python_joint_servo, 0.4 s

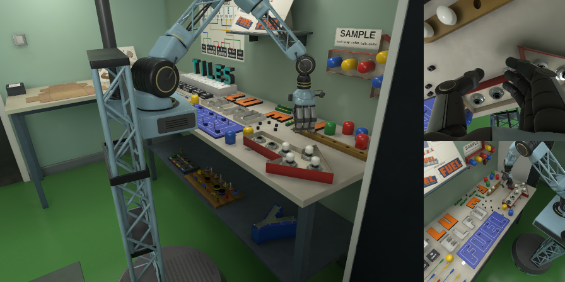R joints -24 47 -39 108 44 41 66, 689 -66 115, -1 -1 -100, -29 -96 1, 43, tips 0 -34 176, 30 31 178, 0 32 178, -30 31 178. Torso joints 700. Camera -162 -1074 630, 34 84 -42, 92 -39 -4
arm.servo_j([-0.418, 0.825, -0.688, 1.889, 0.768, 0.719, 1.146])
arm.gripper.move(0.043)
arm.move_thumb(0.000, -0.034, 0.176)
arm.move_index(0.030, 0.031, 0.178)
arm.move_middle(0.000, 0.032, 0.178)
arm.move_ring(-0.030, 0.031, 0.178)
torso.move(0.700)

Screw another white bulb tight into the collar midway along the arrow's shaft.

arm.servo_j([-0.317, 0.827, -0.511, 1.748, 0.578, 0.717, 0.629])
